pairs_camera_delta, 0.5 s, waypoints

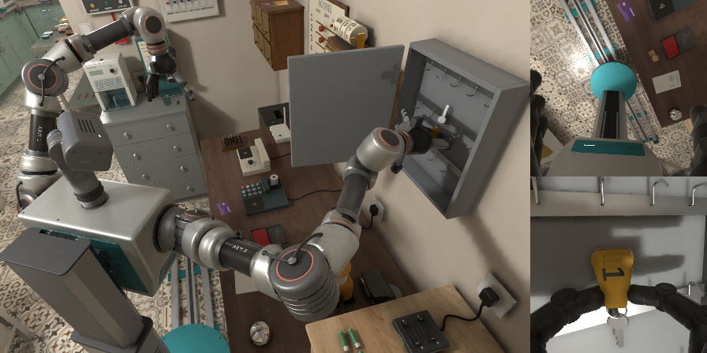R 443 -115 835, 81 -23 54, -57 -48 66, 17, tips 0 -20 129, 23 101 131, 0 15 131, -23 99 132. L -319 -276 1090, 9 76 65, 96 12 -27, 126, tips 0 76 145, 23 -74 147, 0 -74 147, -23 -74 147. Base. Camera 1861, -8 -76 -65

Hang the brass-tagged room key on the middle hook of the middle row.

R: position x=+11 y=+1 z=+4 rotation rx=+5.6 ry=+5.1 rz=-6.6 grip=-14 thumb thumb_x=+0 thumb_y=+19 thumb_z=-12 index index_x=+0 index_y=+2 index_z=-2 middle middle_x=+0 middle_y=-30 middle_z=-23 ring ring_x=+0 ring_y=+4 ring_z=-5 | L: position x=-1 y=+0 z=+0 | base forward=+0 left=+0 turn_left=+0.0
